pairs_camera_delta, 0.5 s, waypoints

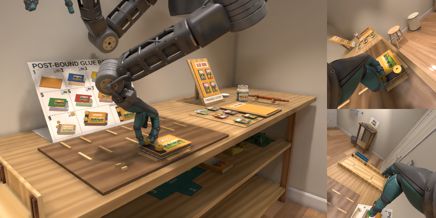R -330 -301 781, 0 97 24, -69 17 -71, 96, tips 15 -12 123, 21 106 124, 4 106 125, -13 107 122. L -52 92 785, -1 97 25, -72 17 -68, 17, tips 16 -31 124, 24 -63 125, 6 -63 125, -10 -42 56. Base. Camera 333, 0 -97 -24

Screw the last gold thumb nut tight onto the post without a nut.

R: position x=+0 y=+1 z=+0 rotation rx=+0.0 ry=+0.0 rz=+0.0 | L: position x=-2 y=+0 z=+1 rotation rx=-0.4 ry=+50.0 rz=+12.7 grip=-15 thumb thumb_x=-2 thumb_y=-12 thumb_z=-4 index index_x=-1 index_y=+6 index_z=-2 middle middle_x=+0 middle_y=+6 middle_z=-2 ring ring_x=+0 ring_y=-1 ring_z=+0
